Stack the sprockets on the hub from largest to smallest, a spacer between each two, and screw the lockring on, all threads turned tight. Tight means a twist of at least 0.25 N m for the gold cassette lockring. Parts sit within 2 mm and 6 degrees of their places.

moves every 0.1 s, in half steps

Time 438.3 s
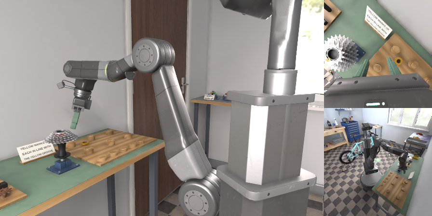C511 R409566491473596497473496596052e496494430

R509550583506478473500
R509548583508478474500
R509548580507478476500
R508550570506482477500
R508552556505486482500
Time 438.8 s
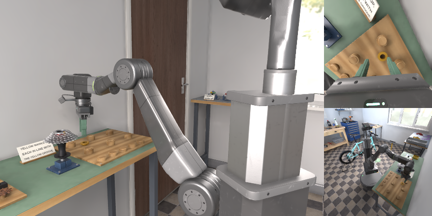C511 R411581512497600499455500589052e478508446

R505542532504492491500
R505528511502496497500
R503512499
R501504498
hold
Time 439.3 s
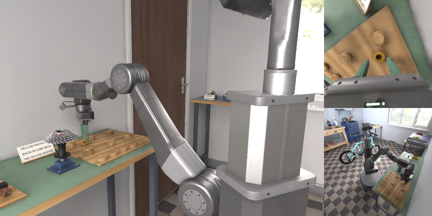C511 R411587515500600500452500588052e475512449

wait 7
R504496498
hold
hold
hold
R500506500
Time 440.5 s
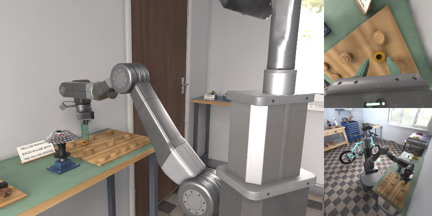C511 R411586515500600500452500588052e475512449

R500514500
R500520500
R500522500
R501518503
R502512501
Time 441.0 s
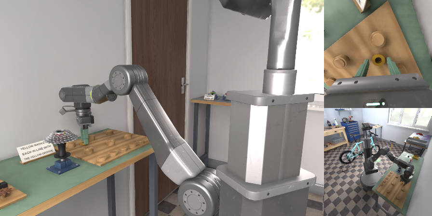C511 R411592515500600500452500588052e474513450

R503506499
R501502498
hold
R503498499500500500460
R503498499500500500460
R503498499502500501460
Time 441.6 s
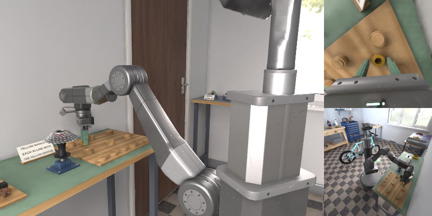C511 R411593515500600500452500588042e474514450

hold
R501496498500500500490
R501496498500500500490
R503498499500500500490
R503498499
hold
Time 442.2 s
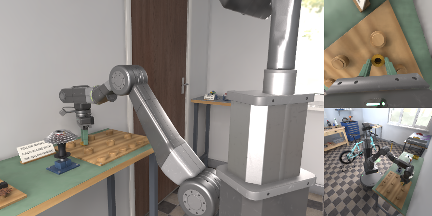C511 R411593515500600500452500588038e474513450

hold
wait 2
R501480498
R502460494500496500500
R503452481500486500500
R502452468500476500500
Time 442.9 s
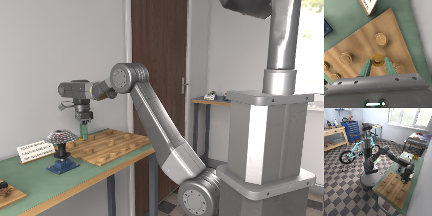C511 R411585513500600500446500584038e475512448

R501456460500468500500
R500462454500464500500
R501466452500464500500
R501466452500464500500
R501466452500462500500
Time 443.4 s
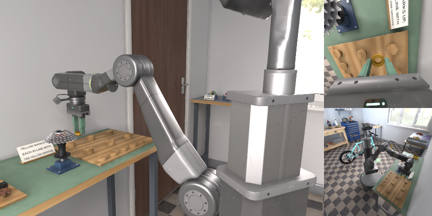C511 R410575500500600501421500561038e479505440

R501466452499462502500
R501464452499464502500
R501466452498464499500
R499466451498464499500
R501466452500464500500
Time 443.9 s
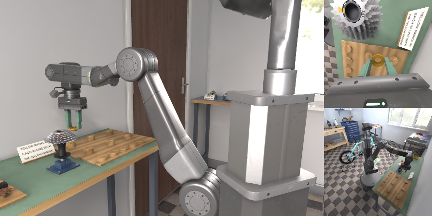C511 R410566487500600500404500530038e483501433

R504466452500462500500
R501468452500462500500
R500470454500464500500
R500470457500464500500
R502474458499464502500
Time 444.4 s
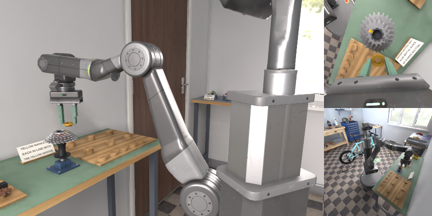C511 R409558475500600500400500494038e488497426

R501478460499464502500
R500482461500464500500
R500484464500464500500
R501488467500462500500
R501492469500462500500
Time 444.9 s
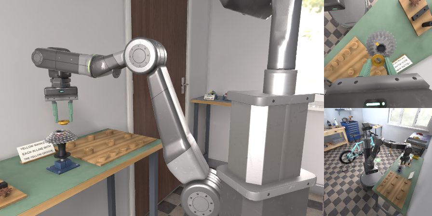C511 R409554465500600500409500460038e491495422

R502498472500464500500
R502500472500464500500
R502502475500466500500
R503506478499470502500
R503512485499480502500
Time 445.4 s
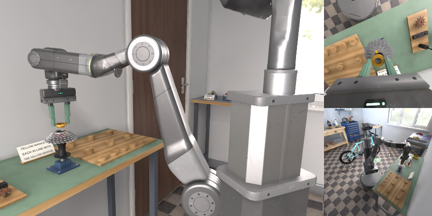C511 R409555458500600500425500433038e493493419

R502518494500490500500
R501512498500496500500
R501504498500498500500
hold
hold
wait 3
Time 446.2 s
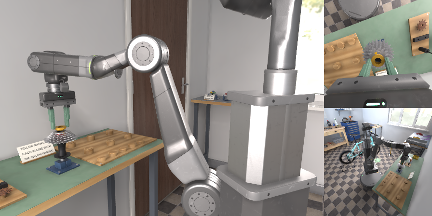C511 R409558458500600500428500431038e493493419

R502502501
R500506500
R500506500
R503504499
R503504499
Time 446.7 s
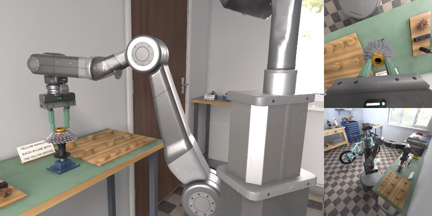C511 R409559458500600500428500431038e492494419

R503504499500508500500
R503502499500544500500
R503502499500582500500
R503502499500600500500
R503502499500604500500
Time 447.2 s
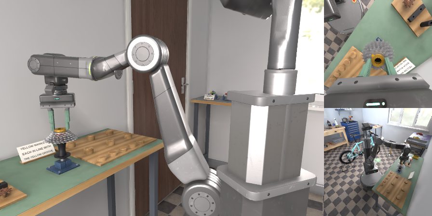C511 R409560458500600500401500485038e492494419

R504502498500606500500
R502502497500606500500
R502502497500604500500
R502502497499604502500
R501502498499606502500
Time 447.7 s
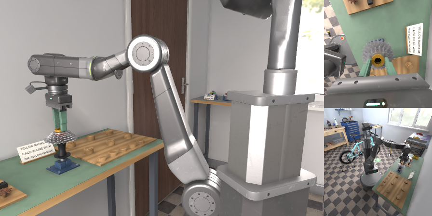C511 R409560458500600500433500574038e493493419

R501502498500606500500
R501502498500604500500
R499502497499604502500
R499502497499606502500
R499502497500606500500
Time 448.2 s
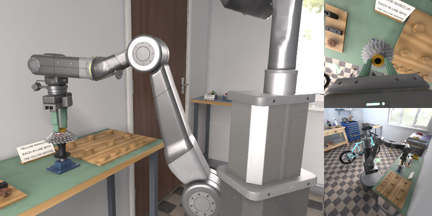C511 R409560457500600500525500597038e493493418

R499502497500604500500
R499502497499604502500
R498502499500606500500
R500502500500606500500
R500502500501604503500
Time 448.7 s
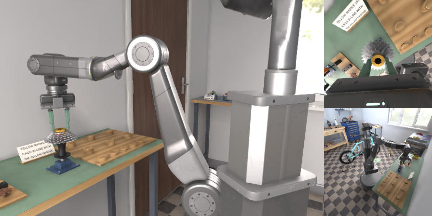C511 R409560457500600500595500532038e492494419

R500502500502604501500
R500502500500606500500
R500502500499606502500
R500502500499604502500
R500502500500604500500
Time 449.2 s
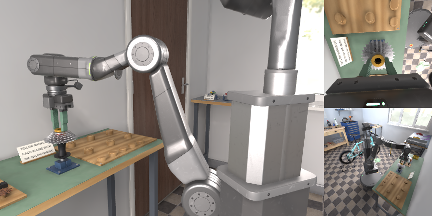C511 R409560457500600500579500439038e492494419

R500502500500606500500
R502502501502606501500
R502502501502604501500
R502502501500598500500
R502502501500562500500
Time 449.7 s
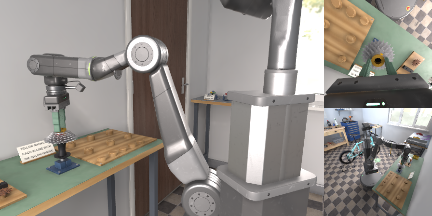C511 R409560458500600500499500400038e492494419

hold
hold
hold
R502498501
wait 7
R503498499500500500510
R503498499500500500508
hold
hold
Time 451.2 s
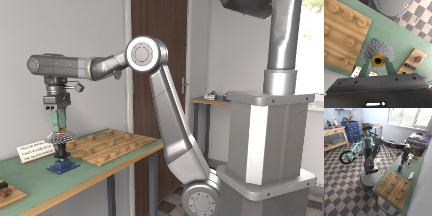C511 R409560458501600500496500400049e492494419

hold
hold
R502500501500490500500
R503502499501450503500
R501502498501412503500
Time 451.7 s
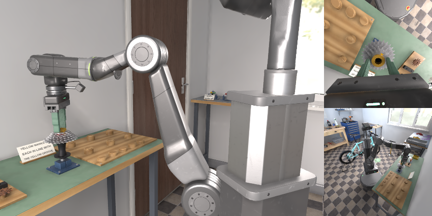C511 R409560458500600500512500401046e492494419

R501498498500396500500
R503500499500392500500
R503500499500390500500
R503498499500390500500
R502498501500390500500
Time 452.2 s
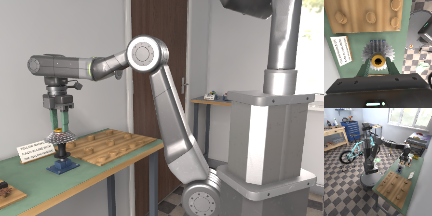C511 R409560457500600500591500458046e492494419

R503498499500392500500
R503498499500392500500
R503498499500390500500
R502498501500390500500
R503498499500392500500
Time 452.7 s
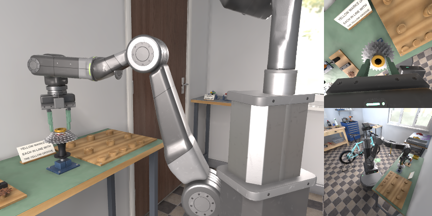C511 R409560458500600500582500557046e492494419

R503498499500392500500
R501498498500392500500
R500500500500392500500
R503500499500390500500
R503498499500390500500
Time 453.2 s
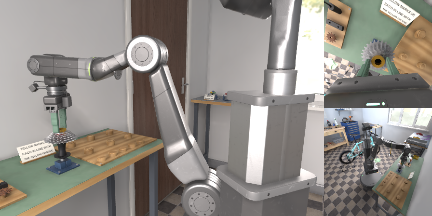C511 R409560458500600500493500600046e492494419

R503496499502392501500
R503498499502392501500
R503498499500390500500
R502498501500390500500
R502500501500392500500
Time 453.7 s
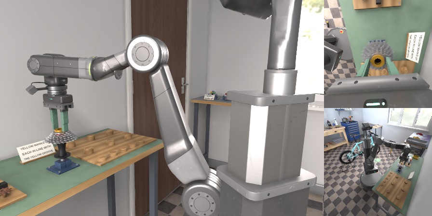C511 R409560458500600500410500544046e492494419

R503498499500392500500
R503498499500390500500
R503498499500390500500
R503498499500392500500
R501498498500392500500
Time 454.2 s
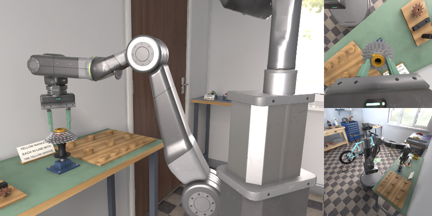C511 R409560458500600500416500446046e492494419

R501498498500402500500
R502500501500442500500
R502500501499480502500
hold
R503498499500500500460
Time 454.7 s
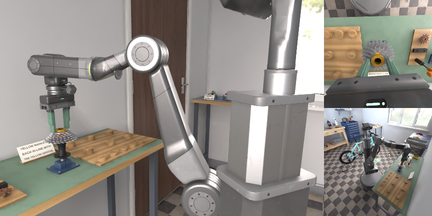C511 R409560458500600500450500413046e492494419

R503498499500502500460
R503498499500502500460
hold
R503498499500500500460
R501498498500500500490
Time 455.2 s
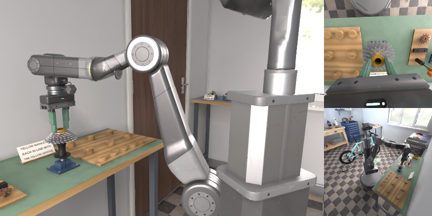C511 R409560458500600500449500414038e492494419

R501498498500510500490
R501498498500550500490
R501498498502588501500
R501498498502606501500
R501498498500610500500
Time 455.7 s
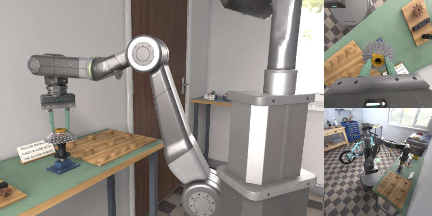C511 R409560458500600500407500463038e493494419

R501498498500610500500
R501498498500608500500
R501498498500608500500
R501498498500610500500
R501498498500610500500
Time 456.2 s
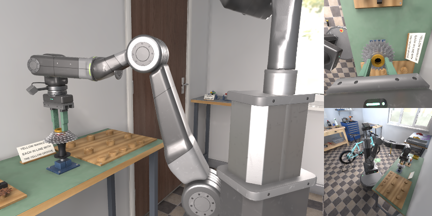C511 R409560458500600500420500560038e492494419

R501498498499610502500
R500498500499610502500
R500498500500610500500
R500498500500608500500
R500498500499608502500
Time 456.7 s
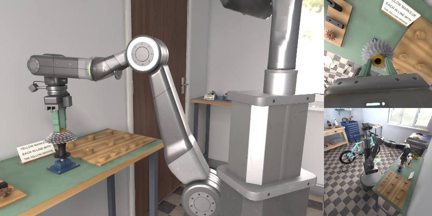C511 R409560458501600500510500599038e492494419

R500500500501610503500
R500500500502610501500
R500500500500610500500
R500500500500610500500
R500500500502608501500
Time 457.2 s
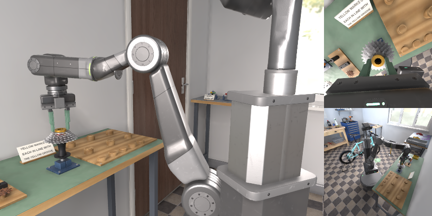C511 R409560457500600500591500542038e492494419

R500500500502608501500
R500500500500610500500
R500500500500610500500
R500500500500610500500
R500500500500608500500
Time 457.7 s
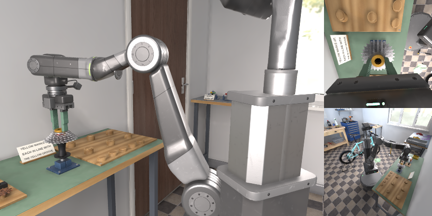C511 R409560457500600500583500444038e492494419

R502500501500608500500
R502500501500610500500
R502500501500610500500
R502500501500598500500
R501500498502558501500
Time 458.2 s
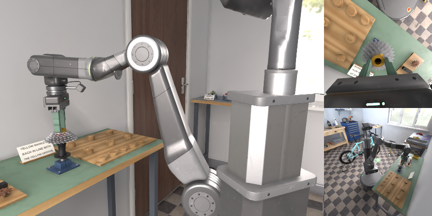C511 R409560458500600500503500400038e492494419

hold
R501500498500502500500
hold
hold
R503500499500500500510
R503500499500500500508
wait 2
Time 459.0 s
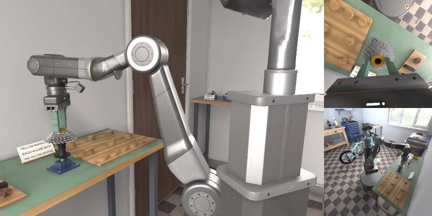C511 R409560457501600500499500400048e492494419

hold
R502498501
R502498501501490503500
R503498499499450502500
R503498499500410500500
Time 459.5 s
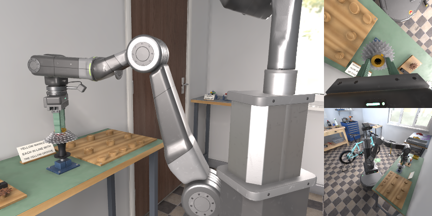C511 R409560458500600500525500403046e492494419

R500498500500394500500
R501498498500392500500
R503498499500392500500
R503498499500392500500
R503498499500392500500
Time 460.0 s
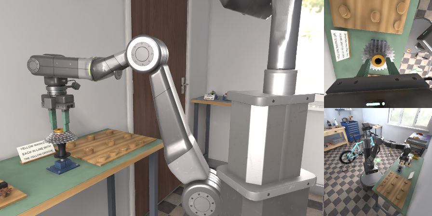C511 R409560457500600500596500471046e492494419

R503500499500392500500
R502500501500392500500
R502498501500392500500
R503498499500392500500
R503498499500392500500
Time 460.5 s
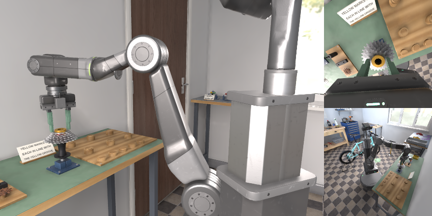C511 R409560458500600500574500567046e492494419

R503498499500392500500
R503498499500392500500
R503498499500392500500
R501500498500390500500
R500500500500390500500
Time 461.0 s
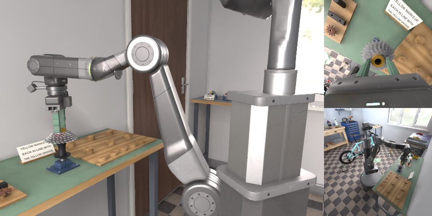C511 R409560457500600500480500598046e492494419

R502498501500392500500
R503498499500392500500
R503498499500392500500
R503498499500392500500
R503498499500392500500
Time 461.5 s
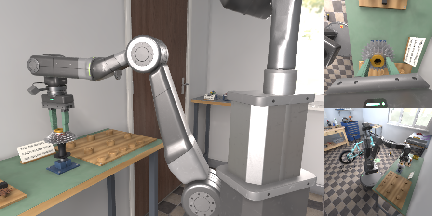C511 R409560458500600500406500533046e492494419

R503498499500392500500
R503500499500392500500
R502500501499392502500
R502498501499392502500
R503498499500392500500
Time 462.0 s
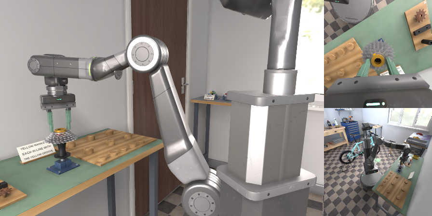C511 R409560458500600500423500436046e492494419

R501498498500402500500
R501498498500442500500
hold
hold
R502500501500500500460
R502500501500500500460
